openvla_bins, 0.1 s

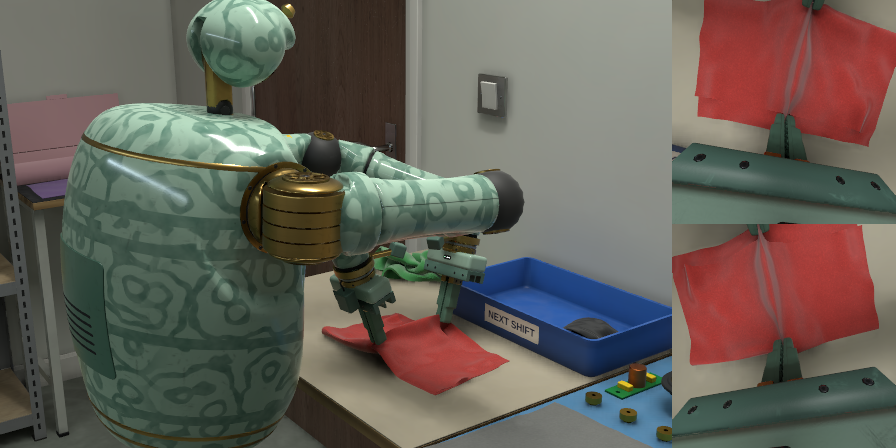R 72 194 1603, 29 86 41, 61 17 -78, 2. L 198 168 1693, -21 98 3, -60 -16 78, 2. Base. Camera 1491, -2 -96 -28

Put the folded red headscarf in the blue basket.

129 109 124 122 129 123 0 129 108 124 122 129 123 0 128 128 128
